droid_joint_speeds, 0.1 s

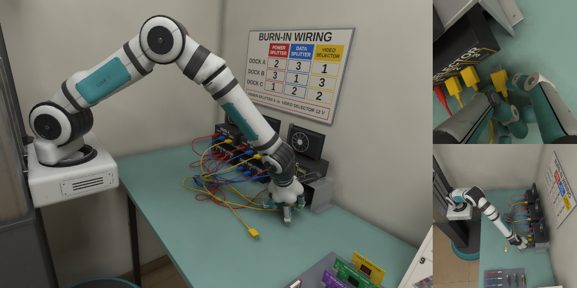R joints 39 47 91 -130 -30 -84, 643 -346 823, 51 8 -86, -86 -4 -51, 39, tips 0 28 100, 10 1 144, 16 22 108, -16 22 108, -20 -5 148. Torso joints 633. Base. Camera 16 -758 1305, 56 75 -36, 81 -58 6

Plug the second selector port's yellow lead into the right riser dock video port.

[0.05, 0.13, -0.24, -0.05, -0.36, -0.47, 0.76, 0.000, 0.000, 0.000, 0.000, 0.000, 0.000, 0.000, 0.000, 0.000, 0.000, 0.000, 0.000, 0.000, 0.000, 0.000, 0.000, 0.000, 0.000, 0.00]
